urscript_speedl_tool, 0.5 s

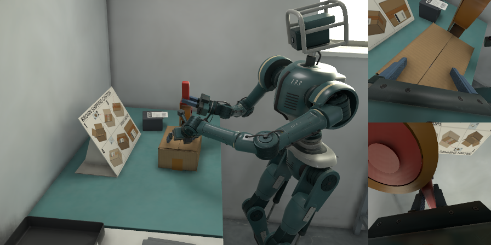R 21 559 1517, -96 -26 6, -13 29 -95, 22. L 9 696 1362, -23 66 71, 95 0 31, 110. Base. Camera 816, 1 41 91, 100 -3 0

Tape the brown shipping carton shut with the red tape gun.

speedl(in_tool([-0.001, 0.007, 0.001, 0.00, 0.00, 0.01]), a=5) # right
rq_move(254) # right
speedl(in_tool([0.000, 0.000, 0.000, 0.00, 0.00, 0.00]), a=5) # left
rq_move(0) # left
set_base([0.000, 0.000, 0.000])
